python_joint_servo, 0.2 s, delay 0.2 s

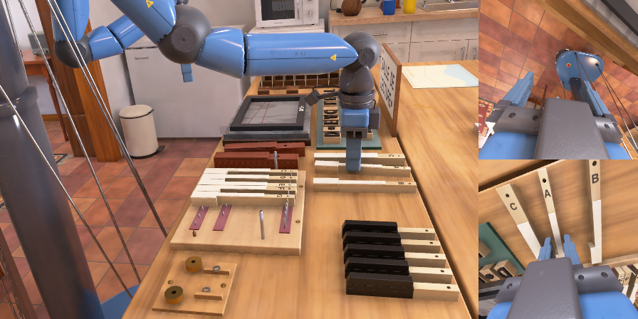R joints 3 29 55 0 -85 24, 602 -239 908, 0 0 -100, -44 -90 0, 24. L joints 21 -17 131 0 -114 -21, 300 300 1010, 0 0 -100, 0 -100 0, 94. Torso joints 830. Base. Camera 267 -950 1294, 12 89 -43, 98 -17 -9
right.servo_j([0.045, 0.514, 0.968, 0.002, -1.486, 0.413])
right.gripper.move(0.024)
left.servo_j([0.368, -0.293, 2.289, 0.003, -1.994, -0.369])
left.gripper.move(0.094)
torso.move(0.830)
base.move(0.000, 0.000, 0.000)

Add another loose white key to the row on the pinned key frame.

right.servo_j([0.045, 0.519, 0.945, 0.001, -1.467, 0.413])
right.gripper.move(0.008)
